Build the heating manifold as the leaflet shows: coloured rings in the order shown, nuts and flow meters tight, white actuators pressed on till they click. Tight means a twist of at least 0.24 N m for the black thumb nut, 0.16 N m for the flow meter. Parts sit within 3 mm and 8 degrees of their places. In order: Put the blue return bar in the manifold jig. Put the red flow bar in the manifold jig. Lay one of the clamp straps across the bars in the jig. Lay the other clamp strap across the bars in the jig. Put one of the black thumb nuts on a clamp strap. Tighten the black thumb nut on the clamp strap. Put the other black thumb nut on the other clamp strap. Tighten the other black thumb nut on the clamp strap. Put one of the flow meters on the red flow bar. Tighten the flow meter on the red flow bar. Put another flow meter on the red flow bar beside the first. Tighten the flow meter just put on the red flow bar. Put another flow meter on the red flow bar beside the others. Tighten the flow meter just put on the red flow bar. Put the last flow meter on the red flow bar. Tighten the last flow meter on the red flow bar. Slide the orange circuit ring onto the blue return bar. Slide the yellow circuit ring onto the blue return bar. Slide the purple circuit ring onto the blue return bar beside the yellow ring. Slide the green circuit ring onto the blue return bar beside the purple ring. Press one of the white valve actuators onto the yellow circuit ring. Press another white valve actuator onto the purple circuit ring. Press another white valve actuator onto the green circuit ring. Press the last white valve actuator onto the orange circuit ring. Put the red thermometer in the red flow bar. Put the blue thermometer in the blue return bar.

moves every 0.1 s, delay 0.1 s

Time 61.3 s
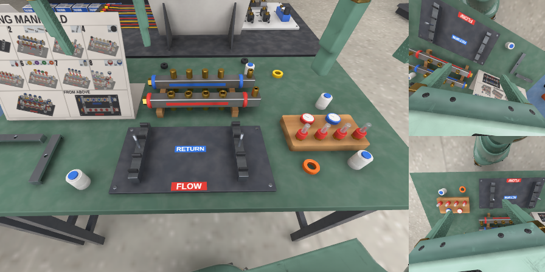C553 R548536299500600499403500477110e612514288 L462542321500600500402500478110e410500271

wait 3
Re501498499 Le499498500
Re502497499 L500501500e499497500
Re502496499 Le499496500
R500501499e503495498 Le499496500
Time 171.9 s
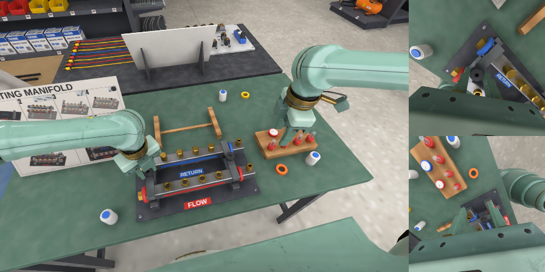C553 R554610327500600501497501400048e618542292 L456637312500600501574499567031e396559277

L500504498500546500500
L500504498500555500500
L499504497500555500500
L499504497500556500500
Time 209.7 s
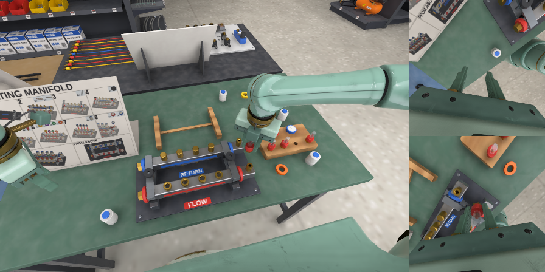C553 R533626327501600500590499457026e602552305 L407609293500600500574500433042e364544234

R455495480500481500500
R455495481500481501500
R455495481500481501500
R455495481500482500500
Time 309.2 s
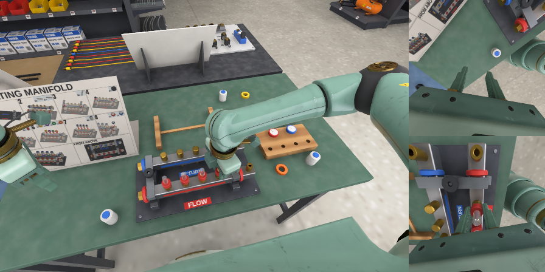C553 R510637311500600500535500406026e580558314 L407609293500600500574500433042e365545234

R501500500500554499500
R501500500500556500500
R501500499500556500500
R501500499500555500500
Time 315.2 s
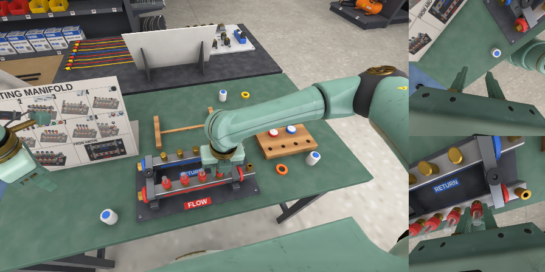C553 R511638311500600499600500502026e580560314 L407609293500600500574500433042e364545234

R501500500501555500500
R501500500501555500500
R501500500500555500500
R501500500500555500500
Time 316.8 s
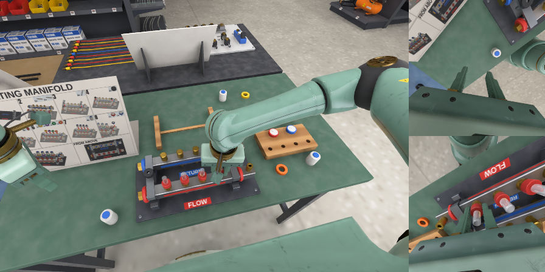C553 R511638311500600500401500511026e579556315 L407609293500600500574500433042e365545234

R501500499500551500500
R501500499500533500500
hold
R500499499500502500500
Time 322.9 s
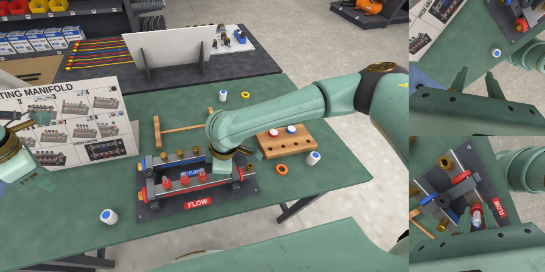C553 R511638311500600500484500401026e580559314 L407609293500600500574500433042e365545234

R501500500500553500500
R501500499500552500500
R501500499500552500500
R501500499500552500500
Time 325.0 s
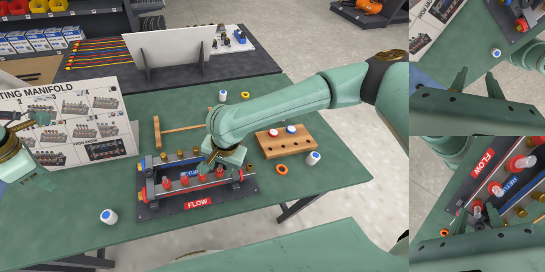C553 R512632311500600500408500540059e580554315 L407609293500600500574500433042e365545234

R530489524500483500500
R540506528500482500500
R546515527500481500500
R548516523500481499500
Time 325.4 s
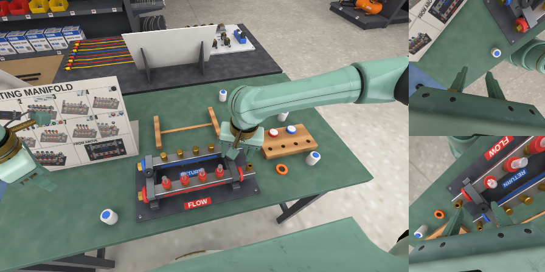C553 R525630322499600500401499515064e592550311 L407609293500600500574500433042e364545234

R551516517500481499500
R552516511500481500500
R553516504501481500500
R553516498501481500500
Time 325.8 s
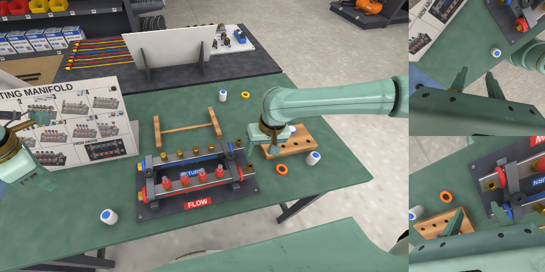C553 R547637329500600499401500487064e607553301 L407609293500600500574500433042e365545234

R552517493500481500500
R548519490500482499500
R532523492501485499500
R516526496500489500500
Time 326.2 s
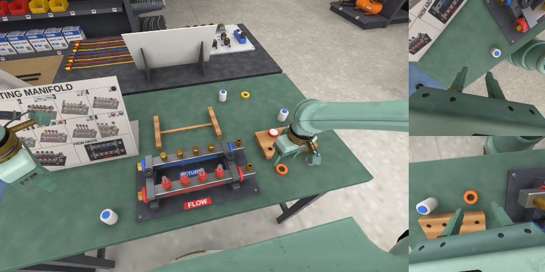C553 R569645326500600500408500461064e619553289 L407609293500600500574500433042e364545234

R505518498500494500500
R502508499
hold
hold
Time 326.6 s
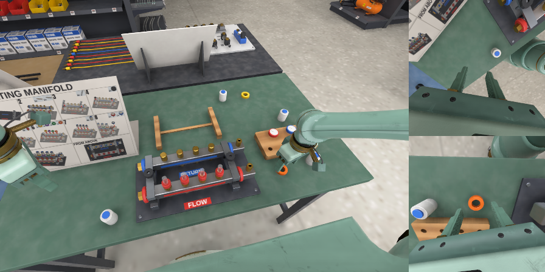C553 R571652325500600500411500454064e620556287 L407609293500600500574500433042e365545234

R500500500
hold
hold
hold
R500511501
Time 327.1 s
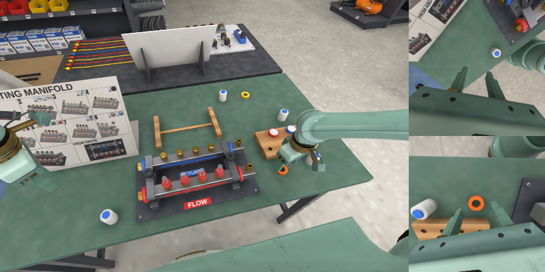C553 R571652325500600500411500454064e620556288 L407609293500600500574500433042e364545234

R501522503500499500500
R501522503
R500517501
R500510500
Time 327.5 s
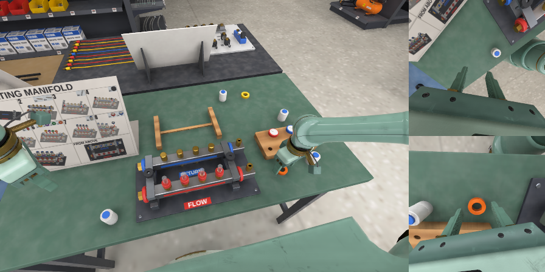C553 R571659326500600500412500453064e617559289 L407609293500600500574500433042e364545234

R500504499500500500460e497499504
R500501499500500500460e499498502
R500499500500500500460
R500499500500500500490
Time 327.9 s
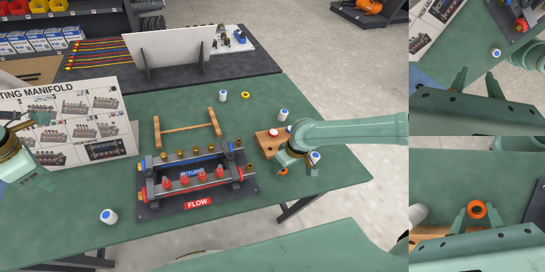C553 R571662326500600500412500453041e616560291 L407609293500600500574500433042e364545234

R500499500500500500490
R500499500500501500490
hold
hold
hold
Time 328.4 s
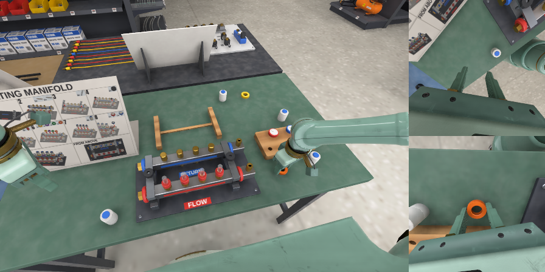C553 R571662326500600500411500454041e616560291 L407609293500600500574500433042e364545234

R500490499
R498479499500498500500
R491468500500492500500
R482463502500485500500
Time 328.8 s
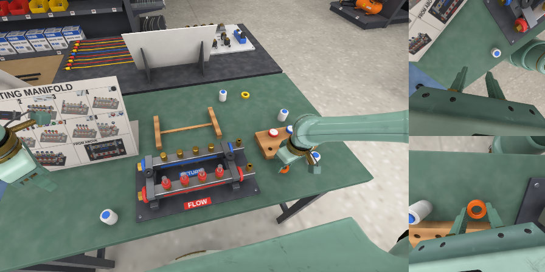C553 R571656326500600500412500452041e617558290 L407609293500600500574500433042e364545234

R470468504500482500500
R460476506499481499500
R455481507499481499500
R453481507500481500500e473495527
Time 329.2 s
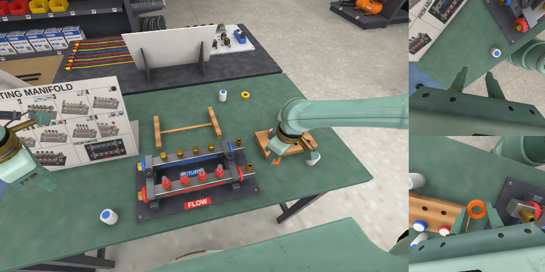C553 R557643328500600500428500431041e615555294 L407609293500600500574500433042e364545234

R454481506500482500500
R455481506500482500500
R455481507500482500500
R455481507500481500500
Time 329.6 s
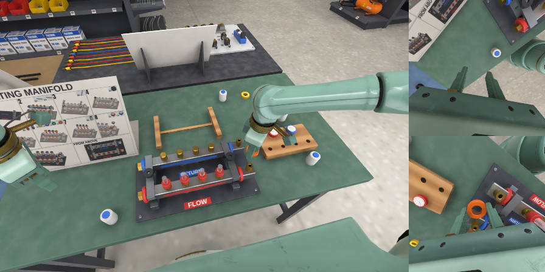C553 R537635331501600499450500414041e602553305 L407609293500600500574500433042e364545234

R455481507500481500500
R454481507500482500500
R453482507501482501500
R456487506501482501500
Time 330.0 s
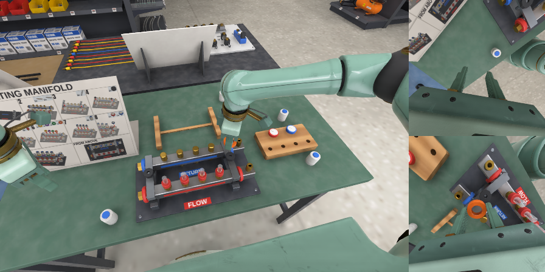C553 R517627334501600499475499403041e586551314 L407609293500600500574500433042e364545234

R469501505500485500500
R482514503500489500500
R492514502501494500500
R498507500
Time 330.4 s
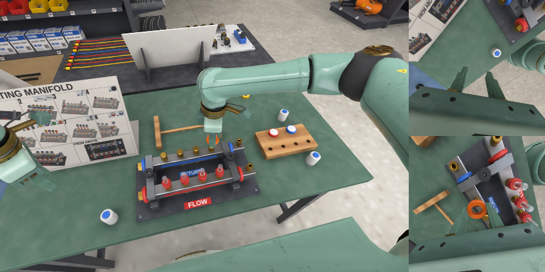C553 R505629335501600499495499400041e574553317 L407609293500600500574500433042e365545234

R500502500
hold
hold
hold
hold
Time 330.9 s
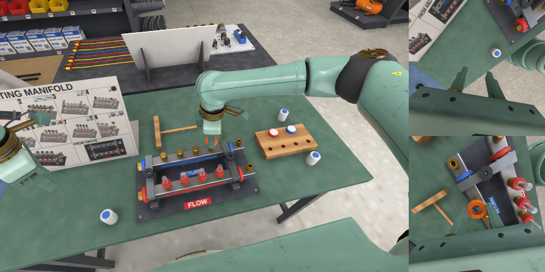C553 R505630336501600500496500400041e572554317 L407609293500600500574500433042e365545234

R500509499
R500518499
R501519499500499500500
R501514500
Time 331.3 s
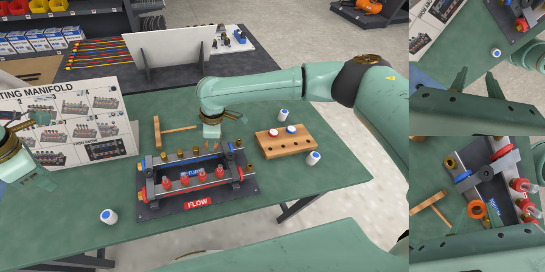C553 R505635336501600500496500400041e572556317 L407609293500600500574500433042e365545234

R500512500
R500512500
R500512499
R500511499
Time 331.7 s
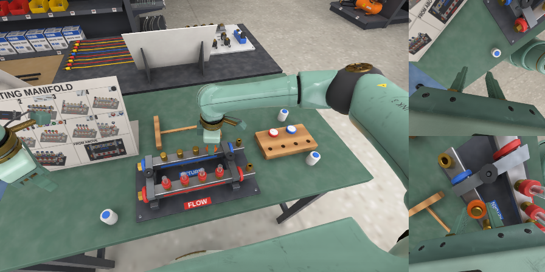C553 R505640335501600500496500400041e571560316 L407609293500600500574500433042e365545234

R500507500
hold
hold
hold
R500501500500500500514
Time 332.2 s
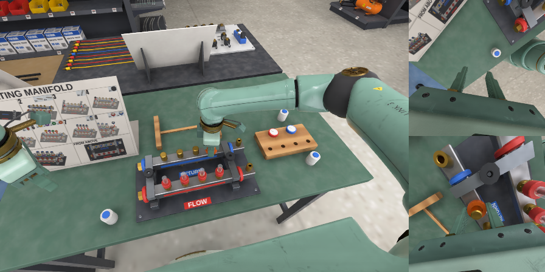C553 R505643336501600500496500400041e570562316 L407609293500600500574500433042e364545234

R500501500500500500512
hold
hold
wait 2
R501490499
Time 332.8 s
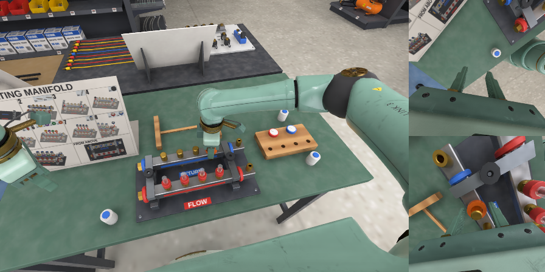C553 R505643335501600499496500400053e570562316 L407609293500600500574500433042e364545234

R501481497
R500477490
R500479484
R500488488
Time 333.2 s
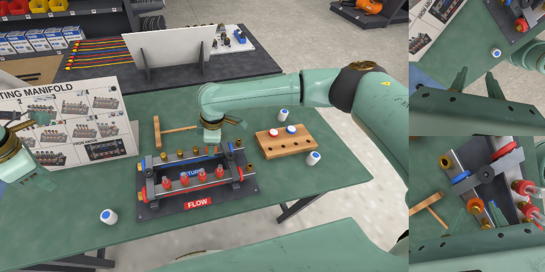C553 R505637334500600500496500400053e572558316 L407609293500600500574500433042e364545234

R500496495
hold
hold
B500500501
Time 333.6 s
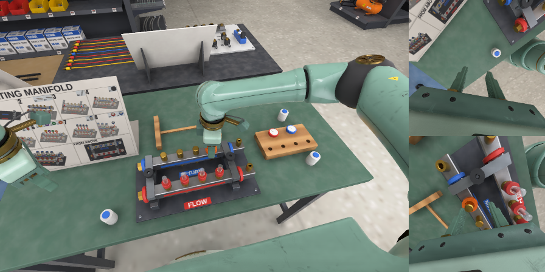C553 R505634331501600500496500400053e573556317 L407609293500600500574500433042e365545234

B502495508
B505487521
B508479535
R502500501 B511471548
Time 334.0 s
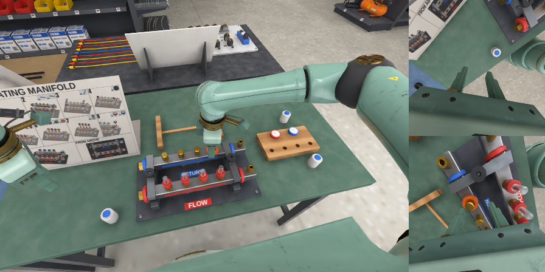C553 R505633331501600500496500400053e574557317 L407609293500600500574500433042e365545235

B515465559
B517460567
B518457572
B519457573
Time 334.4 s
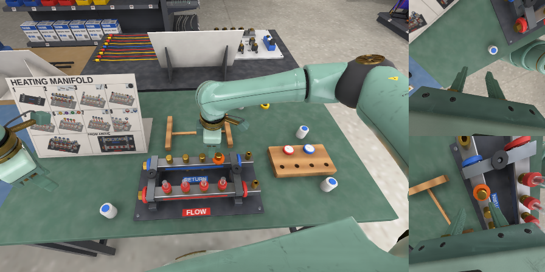C553 R505633331501600500496500400053e573556317 L407609293500600500574500433042e365545234

B519458571
B517460567
B514466557
B511472546
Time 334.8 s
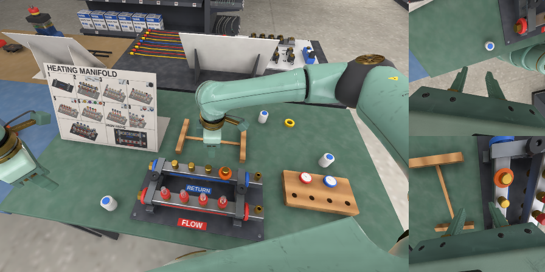C553 R505634331501600499496500400053e573556316 L407609293500600500574500433042e364545234

B508480534
B505489519
hold
hold
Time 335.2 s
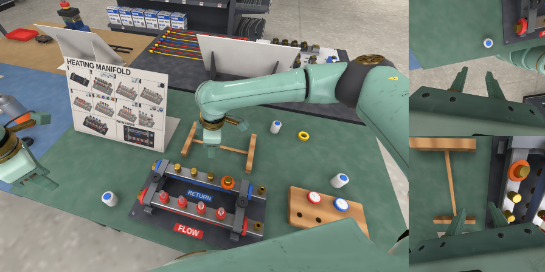C553 R504634331501600499497500400053e573556316 L407609293500600500574500433042e364545234

hold
hold
hold
hold
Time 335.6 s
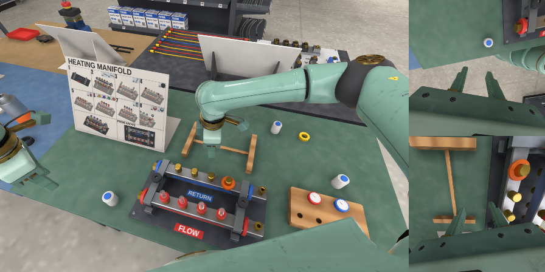C553 R505633331501600500496500400053e573556317 L407609293500600500574500433042e364545234

hold
R517501505500501500510
R535503511500502500500
R546504514500503500500
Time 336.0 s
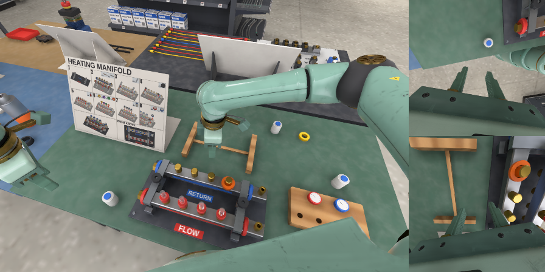C553 R507634332501600500496500400061e576556316 L407609293500600500574500433042e365545234

R550505515500504500500
R552505516500504500500
R552504516500504500500
R552504516500504500500
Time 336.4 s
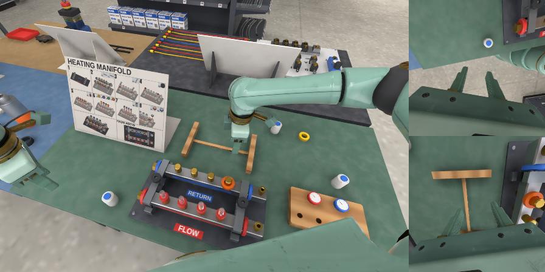C553 R528636338500600500491500400063e591556311 L407609293500600500574500433042e364545234

R552505517500504500500
R553505517500504500500
R552505516501504500500
R552505517501504500500
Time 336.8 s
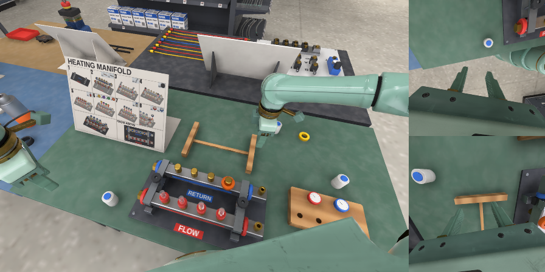C553 R551638346500600499485499401063e604556303 L407609293500600500574500433042e364545234

R553504517500503500500
R552505516500503500500
R552504517501504500500
R552505517501504500500e506499495
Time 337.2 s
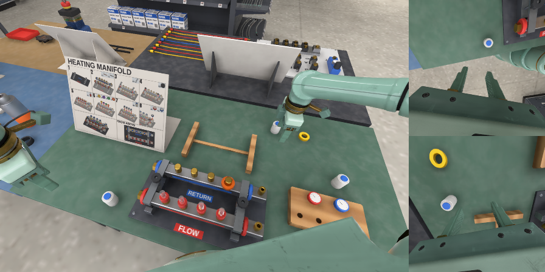C553 R573640353500600499480499402063e611556297 L407609293500600500574500433042e364545234

R552505517500504500500
R552507518501504499500
R548511516501504499500
R533518511
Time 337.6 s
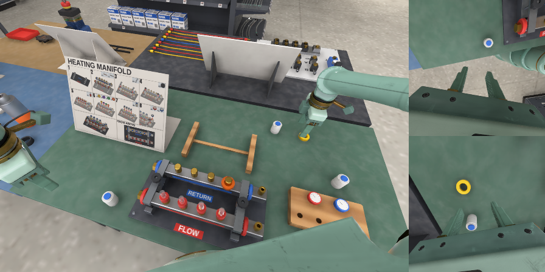C553 R596643360500600500474499403063e612557296 L407609293500600500574500433042e364545234

R517522506500502499500
R506516503
R502508501
R500502500501500500500
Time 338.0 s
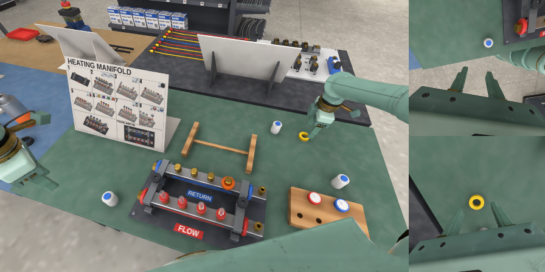C553 R606651363500600499471499404063e607562298 L407609293500600500574500433042e364545234

hold
hold
hold
hold
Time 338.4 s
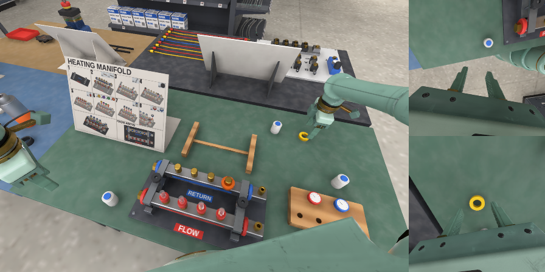C553 R606651363500600500471500404063e607563298 L407609293500600500574500433042e364545234

R498512500
R497524501
R498525501
R499518501
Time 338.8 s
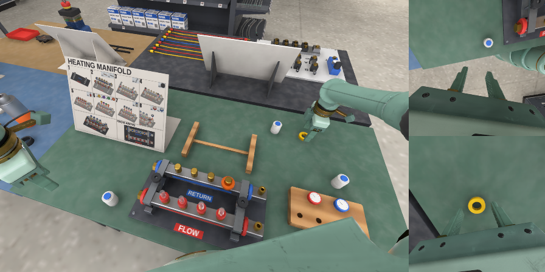C553 R605658363500600500471499404063e604566300 L407609293500600500574500433042e364545234

R500510500
R500505500501500499460
R500501500501500499460
R500499500500500500460
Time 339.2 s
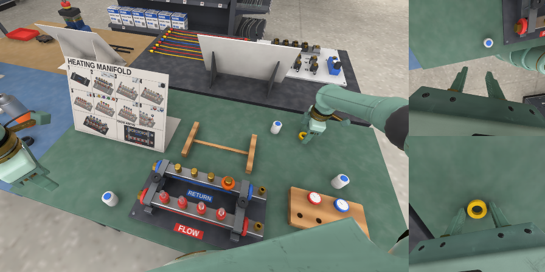C553 R605662363500600500471500404042e600570301 L407609293500600500574500433042e364545234

R500498500500500500490
R500499500500500500490
R501499500500500500490
hold
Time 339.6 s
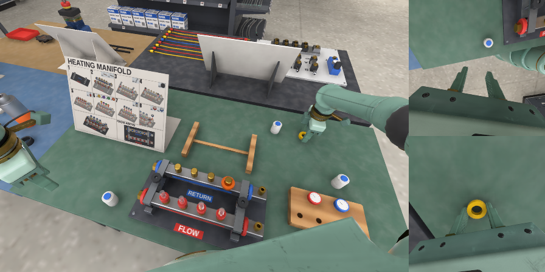C553 R605662364500600500471500404041e600570301 L407609293500600500574500433042e364545234

hold
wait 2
R498490499
R495480497
R483474491e523476492
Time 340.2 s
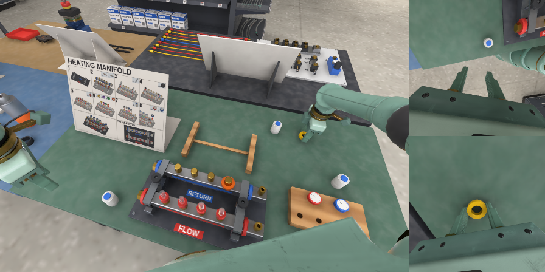C553 R604660363500600500471500404041e601569300 L407609293500600500574500433042e364545234

R469474486
R458479482
R452485481
R451488480
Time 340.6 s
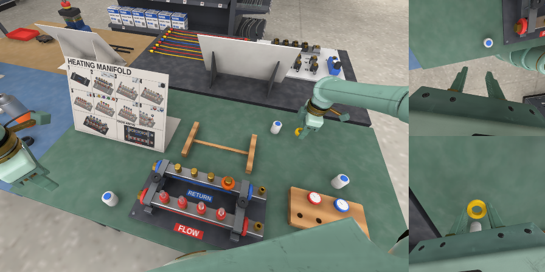C553 R593650359501600501471501404041e610560297 L407609293500600500574500433042e364545234

R450489481
R451488481
R450489480e491493510
R450488481e488494512
